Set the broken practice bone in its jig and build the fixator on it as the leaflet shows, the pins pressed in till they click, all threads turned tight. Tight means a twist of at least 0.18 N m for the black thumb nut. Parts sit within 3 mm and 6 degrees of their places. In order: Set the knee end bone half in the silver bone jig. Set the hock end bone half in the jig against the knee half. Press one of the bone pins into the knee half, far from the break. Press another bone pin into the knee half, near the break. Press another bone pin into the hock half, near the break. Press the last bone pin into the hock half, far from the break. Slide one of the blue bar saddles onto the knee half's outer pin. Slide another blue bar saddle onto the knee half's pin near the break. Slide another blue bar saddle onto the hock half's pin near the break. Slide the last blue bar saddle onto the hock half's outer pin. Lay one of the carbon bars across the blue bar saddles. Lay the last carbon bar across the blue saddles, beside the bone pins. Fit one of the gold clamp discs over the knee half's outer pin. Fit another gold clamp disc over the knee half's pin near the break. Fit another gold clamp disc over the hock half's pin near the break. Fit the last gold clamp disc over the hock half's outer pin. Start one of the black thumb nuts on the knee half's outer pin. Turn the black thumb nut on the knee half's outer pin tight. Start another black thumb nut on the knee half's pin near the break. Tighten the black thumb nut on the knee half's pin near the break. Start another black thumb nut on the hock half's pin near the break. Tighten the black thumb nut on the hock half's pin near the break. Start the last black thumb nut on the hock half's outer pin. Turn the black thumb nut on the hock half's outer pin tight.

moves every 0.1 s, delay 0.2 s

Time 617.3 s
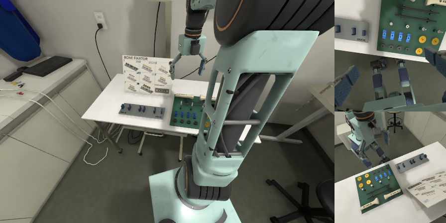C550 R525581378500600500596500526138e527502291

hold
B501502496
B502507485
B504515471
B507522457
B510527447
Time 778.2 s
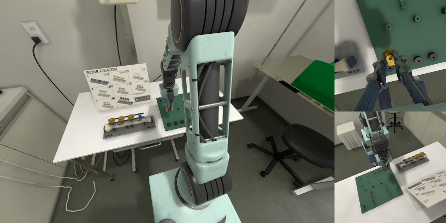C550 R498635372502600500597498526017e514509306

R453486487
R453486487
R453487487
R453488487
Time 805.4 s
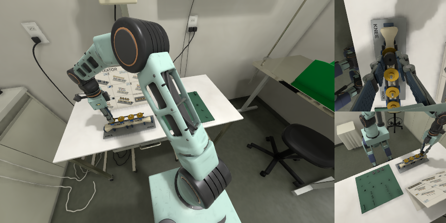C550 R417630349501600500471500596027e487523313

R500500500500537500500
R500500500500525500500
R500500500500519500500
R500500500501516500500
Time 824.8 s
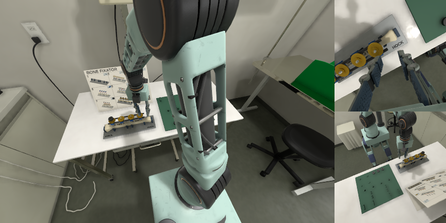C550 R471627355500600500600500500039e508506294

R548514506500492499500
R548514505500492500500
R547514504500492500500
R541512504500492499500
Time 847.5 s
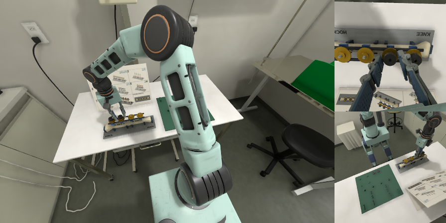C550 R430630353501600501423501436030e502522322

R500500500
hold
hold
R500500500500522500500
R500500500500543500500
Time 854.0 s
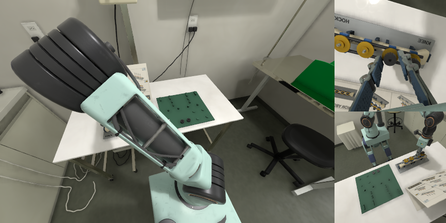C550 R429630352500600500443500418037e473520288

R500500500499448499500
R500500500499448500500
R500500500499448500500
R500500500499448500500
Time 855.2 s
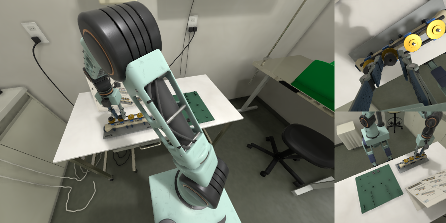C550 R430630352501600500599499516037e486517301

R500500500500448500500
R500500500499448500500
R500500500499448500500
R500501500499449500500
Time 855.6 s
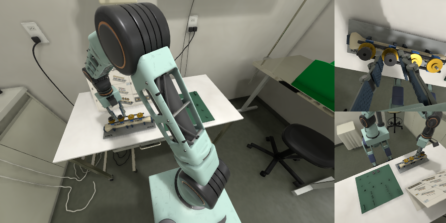C550 R430630352501600500558499582037e489517305

R500500500499449500500
R500500500500448500500e506501507
R500500500500448500500
R500500499500447500500
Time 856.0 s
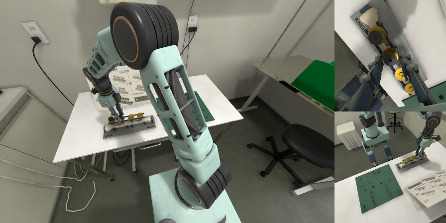C550 R430630353501600500484500599037e493518309

R501500500500448499500
R500500500500448499500
R500500500499448500500
R500500500499448500500
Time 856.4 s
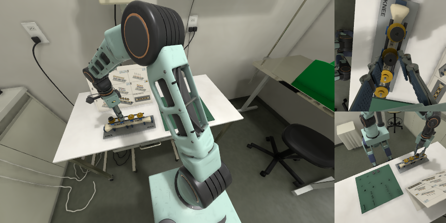C550 R430630352501600501419500559037e496518313

R500500500499448500500
R500500500500449500500
R500500500500448500500
R500500500499452500489
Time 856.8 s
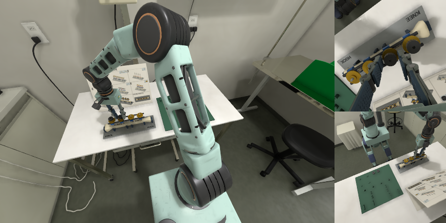C550 R430630353501600500401501484037e500520319

R500500500499470500500
R500500500500488500500
hold
R500500500
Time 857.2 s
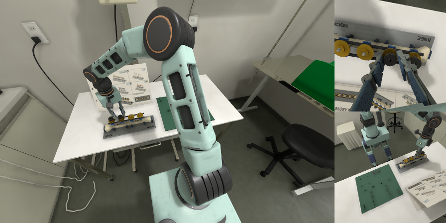C550 R430630352501600500425501434027e503522322

hold
hold
hold
hold
R500500500500522500500
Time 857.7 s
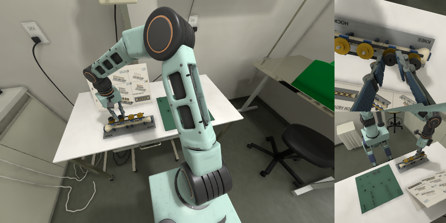C550 R430630352501600500426501433027e503522322

R500500500500544500500
R500500500501551500500
R500500500501552500500
R500500500500552500500
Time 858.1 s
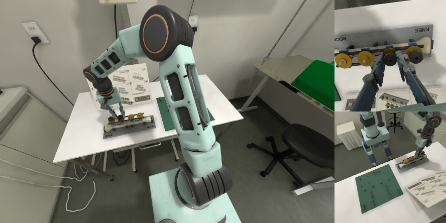C550 R430630353501600500402501478027e500520319

R500500500500552500500
R500500500501552500500
R500500500501552500500
R500500500500551500500
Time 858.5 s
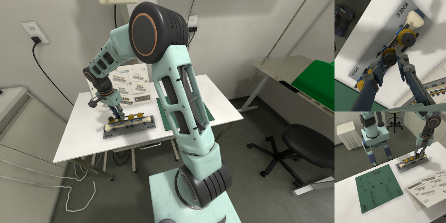C550 R430630352501600501416500554027e496518314

R500500500500552500500
R500500500501552500500
R500500500501552500500
R500500500500551500500
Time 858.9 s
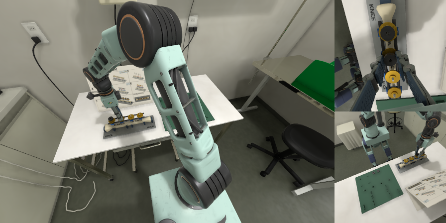C550 R430630352501600500478500598027e492517309

R500500500500551500500
R500500500501552500500
R500500500501552500500
R500500500501552500500
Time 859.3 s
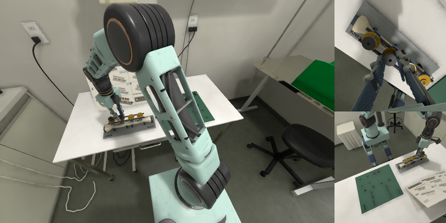C550 R430630352501600500553500585027e489517305

R500500500501552500500
R500500500501552500500
R500500500500552500500
R500500500500551500500
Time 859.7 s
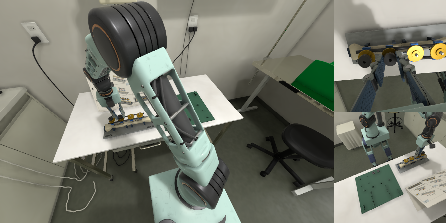C550 R430630352501600500597499522027e485517301

R500500500501552500500
R500500500501552500500
R500500500501552500500
R500500500501552500500
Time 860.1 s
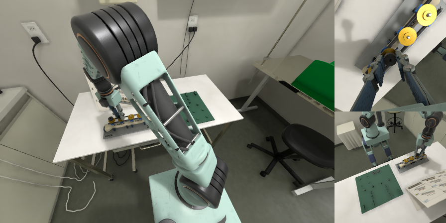C550 R430630352501600500585499448027e482517297

R500500500501552500500
R500500500501553500500e488502487
R500500500501552500500
R500500500501552500500
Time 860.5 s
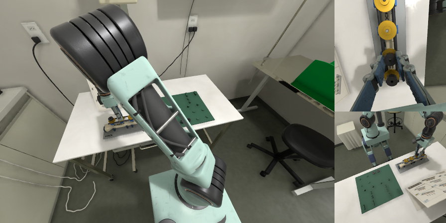C550 R430631352501600500523499403027e477518293

R500500501501551501500
R500500501501552501500
R500500500501548500500
R500500500501531499500
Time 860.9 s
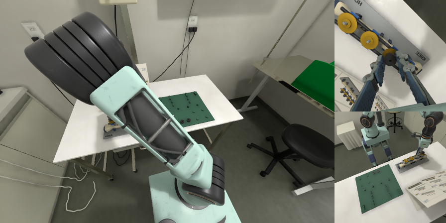C550 R430631352500600500448500414027e473520288

R500500500501512500509
R501500500500502500500
R500500500500501500500
hold
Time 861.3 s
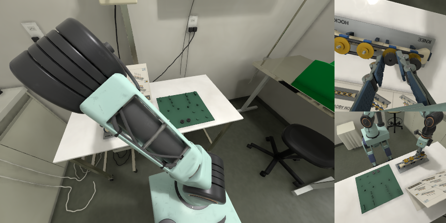C550 R430631352500600500426500433036e471521286

R500500500
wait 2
R500500500500478499500
R500500500499456499500
R500500500499449500500
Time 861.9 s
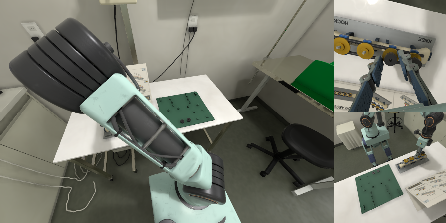C550 R430631352500600501429501430036e472521287

R500500500499448500500
R500500500499448500500
R500500500499448500500
R500500500499449500500
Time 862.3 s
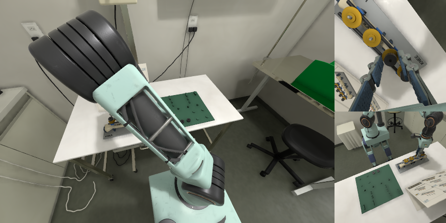C550 R430631352501600500498500400036e477519292

R500500500499448500500
R500500500500448500500
R500500500500448500500
R500500500499448500500
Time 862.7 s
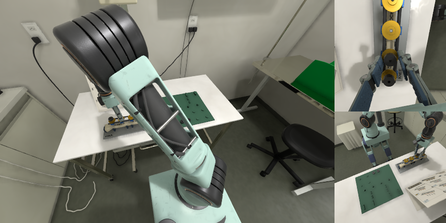C550 R430631352501600500569499427036e481518296

R500500500499449500500
R500500500499448500500
R500500500500448499500
R500500500500448499500
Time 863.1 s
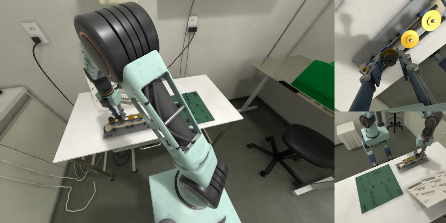C550 R430631352501600500600499497036e485517301

R500500500499448500500
R501500500499448500500
R500500500499448500500
R499500500499449500500e506501506
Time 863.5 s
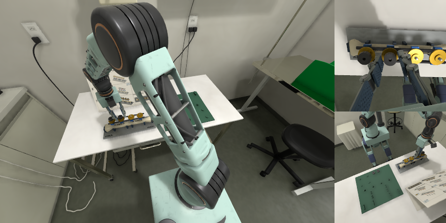C550 R430631352501600500573499569036e488517305

R500500500500448500500
R500500500500448500500
R500500500500448500500
R500501500499448499500
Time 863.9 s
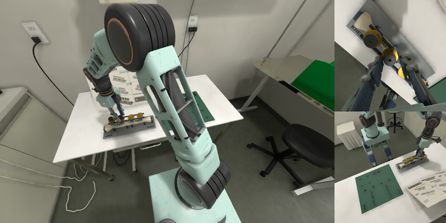C550 R430631352501600500503500600036e491517308

R500500500499448499500
R500500500500449500500
R500500500500449500500
R500500500499449500500
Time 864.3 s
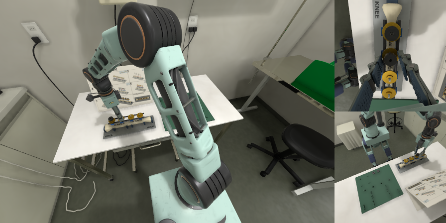C550 R430631352501600501425500566036e495518312

R500500500499448500500
R500500500500448500500
R500500500500448500500
R500500500499449500500
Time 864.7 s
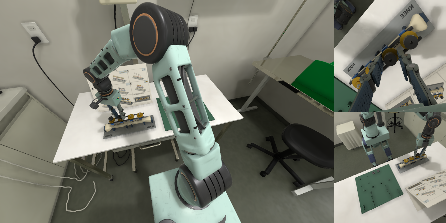C550 R430631352501600501400501503036e499520317

R501500500499452500464
R500500500500469500500
hold
R500500500500498500500
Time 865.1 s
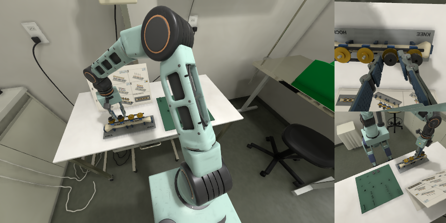C550 R430631353501600500423501436032e503522322

R500500500
hold
hold
hold
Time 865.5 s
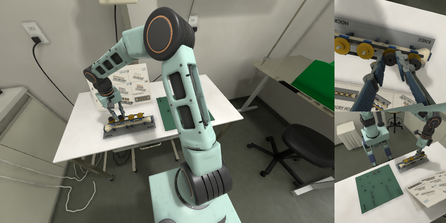C550 R430631353501600500426501433026e503522322

hold
R500500500500522500500
R500500500500543500500
R500500500500550500500
R500500500501552500500
R500500500501552500500
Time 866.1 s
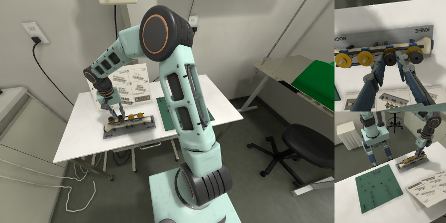C550 R430631352501600500401501487026e500521319

R500500500501551500500
R500500500501551500500
R500500501501552500500
R500500501501552500500
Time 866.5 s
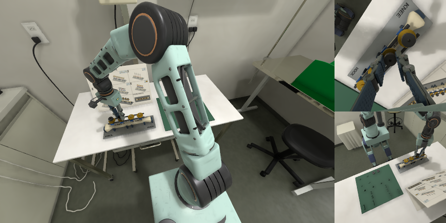C550 R430631352501600500415500552026e496519314

R500500501500551500500
R500500500501551499500
R501500500501551499500
R501500500501551500500
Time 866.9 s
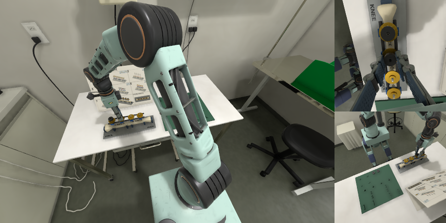C550 R430631352501600500485500599026e492518310

R501500501501551500500
R500500500501552499500
R500500500501552499500
R500500500501551500500
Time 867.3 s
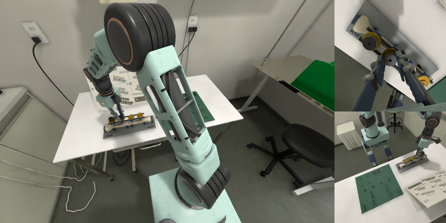C550 R430631352501600500551500586026e489517305

R501500500500552500500
R501500500500551500500
R500500500501552500500
R500500500501551499500
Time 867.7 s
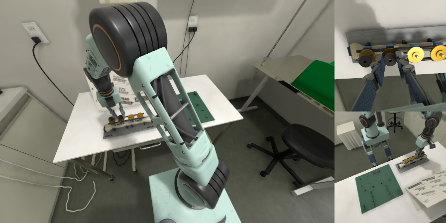C550 R430631352500600499597500526026e486517301

R500500500500548499500
R501500500500531500500
hold
hold
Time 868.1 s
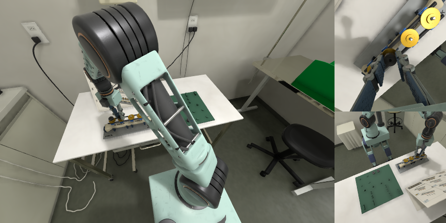C550 R430631352500600500593500464026e483517298

R500500500500501499500
hold
hold
R500500500500494499500
